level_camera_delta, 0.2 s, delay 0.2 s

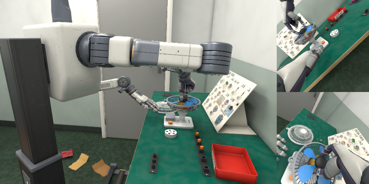R 247 328 987, 0 100 -1, 47 1 88, 41, tips 16 18 124, 24 73 125, 7 75 125, -10 41 57, -21 41 52. L 22 449 1052, 8 100 -3, -94 9 33, 29, tips 56 -104 74, 26 -141 100, 4 -153 102, -18 -145 97, -40 -122 85. Base. Camera 1356, 0 29 96, 100 1 0

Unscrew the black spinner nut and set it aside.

R501500499501427500485t499512498i499493499m500493498r500502498l500500500 L500500500500500500501t500500500i500497496m500500500r500500500l500499500 B500500500
